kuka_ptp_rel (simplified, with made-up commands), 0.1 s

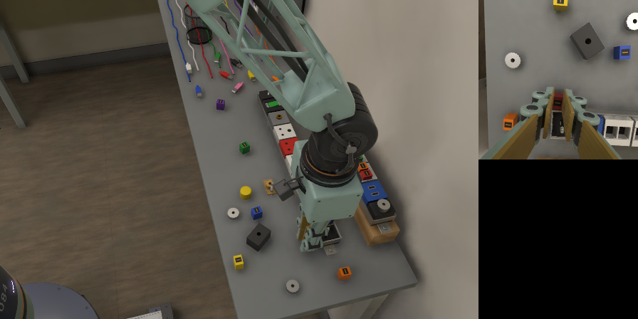R joints 7 39 106 0 35 -2, 778 -93 40, 0 0 -100, 7 100 0, 14. Torso joints 28. Base. Camera 532 -459 817, 16 60 -78, 97 -25 1

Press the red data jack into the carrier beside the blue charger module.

PTP_REL {A1 -0.23, A2 -0.58, A3 -0.44, A4 0.00, A5 1.04, A6 0.22}
GRIP(7.8)
